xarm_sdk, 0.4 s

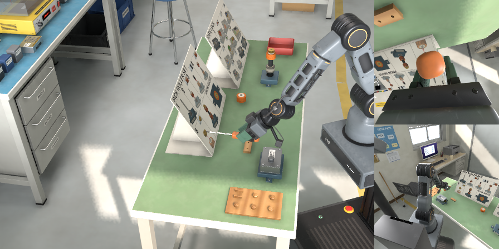R 522 -77 963, 62 -35 -70, 53 85 5, 33. Base. Camera 1055 1266 2142, -19 -77 -61, -96 28 -5
arm.set_servo_cartesian([521.7, -77.4, 962.8, 176.0, 45.5, 145.0])
arm.set_gripper_position(298)
base.move(0.0, 0.0, 0.0)

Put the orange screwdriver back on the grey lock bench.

arm.set_servo_cartesian([574.4, -44.1, 896.7, 179.7, 44.4, 161.8])
arm.set_gripper_position(180)
base.move(0.2, 0.0, 0.0)
